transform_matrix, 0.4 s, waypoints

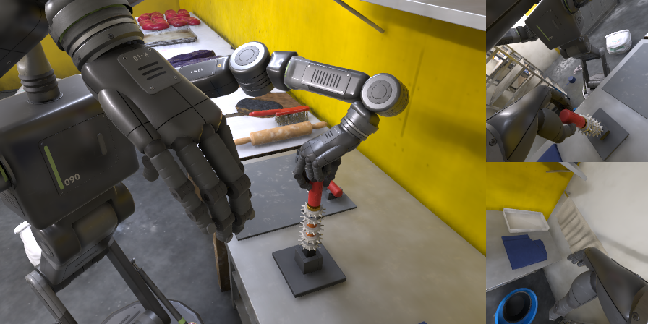R 551 -132 524, 0 0 -100, 100 0 0, 96, tips 15 -12 123, 21 106 124, 4 106 125, -13 107 122, -28 104 102. L 522 249 280, -1 -1 -100, 77 64 -1, 22, tips 14 -27 124, 24 -64 125, 6 -64 126, -10 -43 56, -22 -41 51. Base. Camera 750 -316 731, -50 67 -55, 82 58 -4
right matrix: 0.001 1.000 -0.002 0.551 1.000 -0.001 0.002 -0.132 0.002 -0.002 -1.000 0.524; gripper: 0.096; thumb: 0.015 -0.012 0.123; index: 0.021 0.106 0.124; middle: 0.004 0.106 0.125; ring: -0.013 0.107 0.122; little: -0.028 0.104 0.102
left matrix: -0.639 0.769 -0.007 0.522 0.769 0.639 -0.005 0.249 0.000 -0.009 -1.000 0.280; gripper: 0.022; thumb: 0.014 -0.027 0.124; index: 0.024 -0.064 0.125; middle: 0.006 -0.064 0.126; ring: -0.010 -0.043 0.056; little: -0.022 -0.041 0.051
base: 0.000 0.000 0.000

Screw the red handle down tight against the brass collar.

right matrix: 0.001 1.000 -0.003 0.551 1.000 -0.001 0.002 -0.132 0.002 -0.003 -1.000 0.524
left matrix: -0.886 0.464 -0.007 0.522 0.464 0.886 -0.007 0.248 0.003 -0.009 -1.000 0.279; gripper: 0.031; thumb: 0.015 -0.022 0.124; index: 0.024 -0.069 0.125; middle: 0.006 -0.070 0.126; little: -0.022 -0.042 0.050
